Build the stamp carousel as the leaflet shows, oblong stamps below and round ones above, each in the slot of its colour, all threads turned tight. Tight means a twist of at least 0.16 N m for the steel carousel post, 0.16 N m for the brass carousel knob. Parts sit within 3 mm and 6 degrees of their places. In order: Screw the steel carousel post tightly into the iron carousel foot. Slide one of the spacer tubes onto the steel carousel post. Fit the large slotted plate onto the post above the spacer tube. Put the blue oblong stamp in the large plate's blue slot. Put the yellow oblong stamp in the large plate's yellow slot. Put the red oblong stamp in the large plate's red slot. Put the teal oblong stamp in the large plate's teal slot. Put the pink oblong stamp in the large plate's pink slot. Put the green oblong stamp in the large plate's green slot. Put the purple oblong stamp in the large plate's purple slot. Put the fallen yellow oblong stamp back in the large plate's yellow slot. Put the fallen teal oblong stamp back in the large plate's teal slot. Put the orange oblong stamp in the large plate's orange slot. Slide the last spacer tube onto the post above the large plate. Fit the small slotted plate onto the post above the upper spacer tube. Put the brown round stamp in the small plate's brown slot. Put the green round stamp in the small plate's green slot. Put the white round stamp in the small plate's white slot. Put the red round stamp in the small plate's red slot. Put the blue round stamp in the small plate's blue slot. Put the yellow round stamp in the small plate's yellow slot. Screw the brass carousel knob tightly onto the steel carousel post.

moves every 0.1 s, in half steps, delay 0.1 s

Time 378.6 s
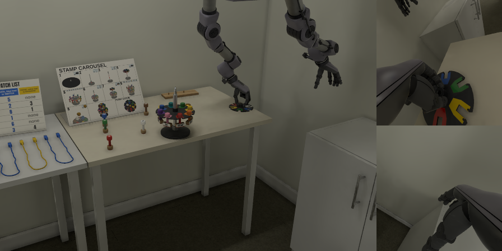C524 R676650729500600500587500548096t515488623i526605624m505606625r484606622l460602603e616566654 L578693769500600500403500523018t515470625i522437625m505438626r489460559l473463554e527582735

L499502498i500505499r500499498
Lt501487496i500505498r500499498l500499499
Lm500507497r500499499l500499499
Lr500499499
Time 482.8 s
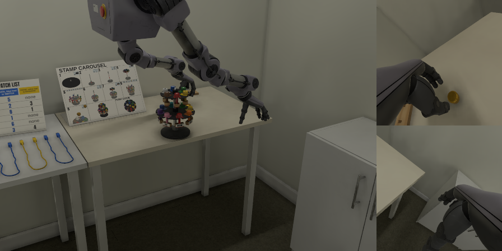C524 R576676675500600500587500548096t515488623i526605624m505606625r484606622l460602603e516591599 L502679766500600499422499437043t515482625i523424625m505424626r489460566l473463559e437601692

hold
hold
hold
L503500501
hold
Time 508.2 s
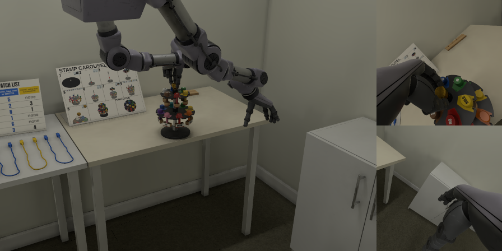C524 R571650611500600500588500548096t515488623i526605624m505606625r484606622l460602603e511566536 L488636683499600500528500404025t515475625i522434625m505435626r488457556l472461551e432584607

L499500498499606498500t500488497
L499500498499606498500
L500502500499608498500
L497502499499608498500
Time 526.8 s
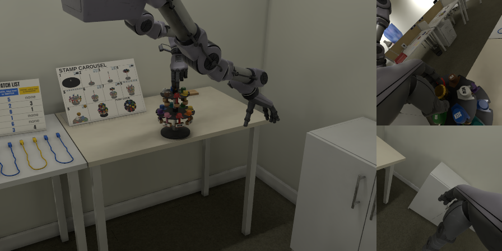C524 R572650611500600500588500548096t515488623i526605624m505606625r484606622l460602603e511566536 L487637684500600501487499599037t515479624i523427626m505427626r489460565l473462559e450560644

L501500497498394497500
L501500497498392497500
L501500497501390497500
L501500497501390497500
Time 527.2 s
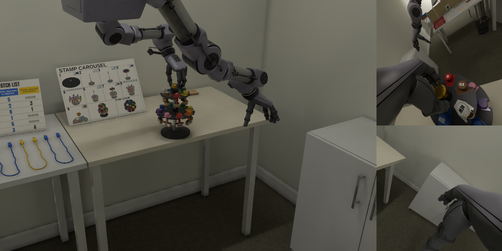C524 R571650611500600500588500548096t515488623i526605624m505606625r484606622l460602603e511566536 L487637683499600500422499563037t515479624i523427626m505427626r489460566l473462560e421569641

L501500497500392496500
L502500499501392497500
L503500498501392497500
L504500500503392498500
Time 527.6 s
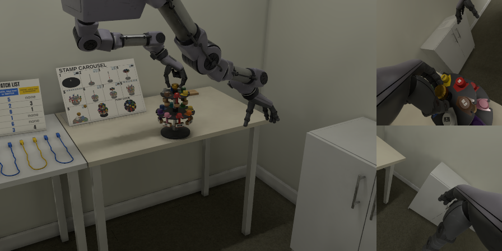C524 R571650611500600500588500548096t515488623i526605624m505606625r484606622l460602603e511566536 L487637683498600499401498488037t515479624i523427626m505427626r489460566l473462560e403573630

L503500501503390498500
L503498501502392499500
L503500501503392501500
L501500502503392501500
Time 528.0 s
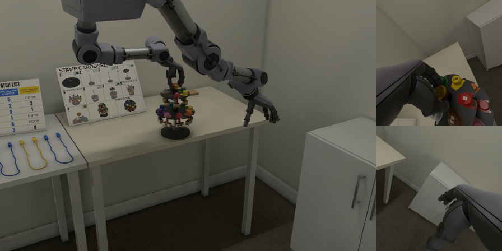C524 R571650611500600500588500548096t515488623i526605624m505606625r484606622l460602603e511566536 L487637683500600499439499420037t515479624i523427626m505427626r489460566l473462560e409582614

L503500501501390502500
L501500502501392502500
L503500501501392502500
L500500500501390502500
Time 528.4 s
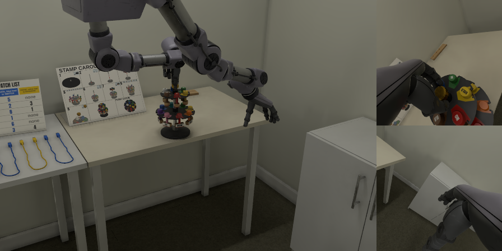C524 R571650611500600500588500548096t515488623i526605624m505606625r484606622l460602603e511566536 L487637683501600499513499401037t515479624i523427626m505427626r489460566l473462560e427585607

L501498502501390502500
L501498502499390503500
L500498500499396503500
L500498500499412503500
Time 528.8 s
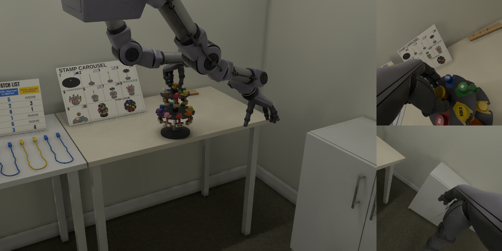C524 R571650611500600500588500548096t515488623i526605624m505606625r484606622l460602603e511566536 L488637684502600500580499440037t515479624i523427626m505427626r489460566l473462560e447580613

L500498500499438503500t500498500i500503500m500503500
L500498500499466503500t500495500i499506500m500506500
L499500498498488501500i499506500
Lt500495500i499507500m500506500
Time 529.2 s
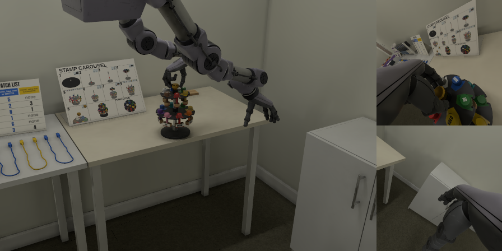C524 R571650611500600500588500548096t515488623i526605624m505606625r484606622l460602603e511566536 L488637684500600501599500483035t515478624i523429626m505428626r489460566l473462560e458572621

L500500500t499500500i499507500m500506500
Li500502500m500506500
Lt500495499i500503499m500502499
Lt501489498i500504498m500503498r500500498l500500498
Lt501487497i500506498m500503497r500500497
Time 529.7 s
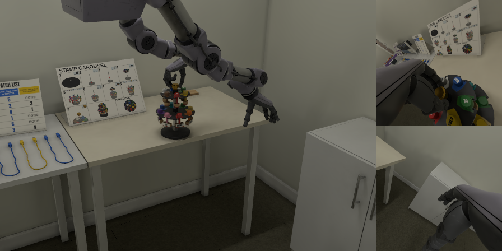C524 R571650611500600500588500548096t515488623i526605624m505606625r484606622l460602603e511566536 L487637684500600500599500485027t515477625i522435626m505435627r489460566l473462560e458572621

Lt501491498i500505498l500500497
Lr500500497
Lr500500497l500500498
Li500506499l500500498
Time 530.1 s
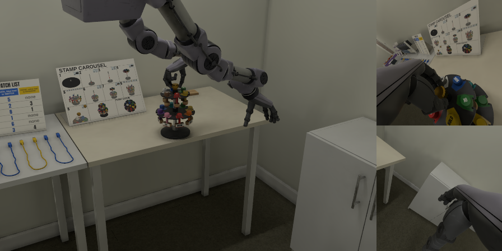C524 R571650611500600500588500548096t515488623i526605624m505606625r484606622l460602603e511566536 L487637683500600500599500485025t515474624i522434625m505434625r489460562l473462557e459572621

L500498500500504500500t501491498m500505499r500500497l500500498
L500498500500522500500l500500498
L500500500500546500500r500499497l500499498
L500500500500576500500m500505498l500499498
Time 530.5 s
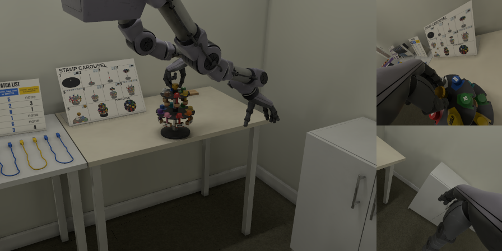C524 R571650611500600500588500548096t515488623i526605624m505606625r484606622l460602603e511566536 L487637683500600500597500474025t516474624i522434626m505434626r489460559l473462554e457573620

L502500499500596500500t500490498r500499498l500499498
L502500499502606499500i499506498r500499499l500499498
L500500500502608499500t500489498i499507498m500505498r500499499
L500500500502610499500t500489497m500506498r500499499l500499499
